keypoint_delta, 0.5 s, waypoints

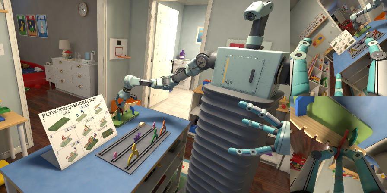R -162 513 1240, -34 91 24, -52 3 -85, 1, tips 0 -12 146, 5 5 145, -5 4 145. L 316 237 473, -76 7 65, 65 16 74, 142, tips 0 82 147, 71 -41 147, -71 -41 147. Base. Camera 652, 2 32 95, 100 -7 0

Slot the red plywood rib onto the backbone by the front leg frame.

R500500500505500509495500491t500495500i505502500m495503500 L500500500500500500500500500 B500500500
